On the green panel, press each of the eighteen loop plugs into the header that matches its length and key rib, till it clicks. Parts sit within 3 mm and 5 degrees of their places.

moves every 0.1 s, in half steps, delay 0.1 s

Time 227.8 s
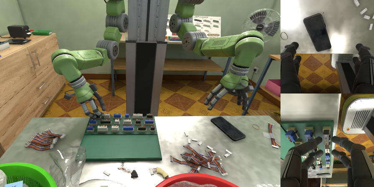C531 R461609394541591501497500600020t518482646i518518647m482518647r482482647e463559465 L598592390500600500400500496126t518574647i518426647m482426647r482574647e575543463

Rt500504500i500495500m500495500r500505500
Rt500504500i500495500m500495500r500505500
Rt500504500i500495500m500495500r500505500
Rt501500500i500495500m500495500r500505500
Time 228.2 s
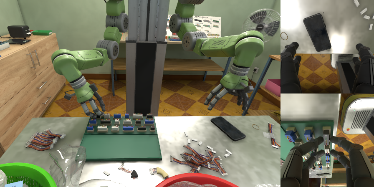C531 R461609394541591501497500600013t518485647i518514647m482513647r482487647e463559465 L598592390500600500400500496126t518574647i518426647m482426647r482574647e575543463

Rt500499500i500499500m500495500r500505500
Ri500500499m500495500r500505500
Rm500494500r500505500
Rt500506498i500490497m500493497r500507497
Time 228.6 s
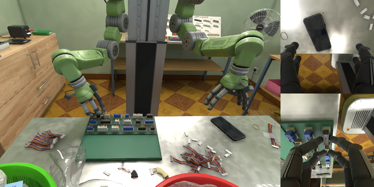C531 R461609394541591501497500600014t518484647i518514647m482507647r482493647e463559465 L598592390500600500400500496126t518574647i518426647m482426647r482574647e575543463

Rt500517492i500475488m500479487r500521487
Rt500525486i500463477m500467476r500533476
Rt500527485i500460474m500465474r500535474
Ri500461474
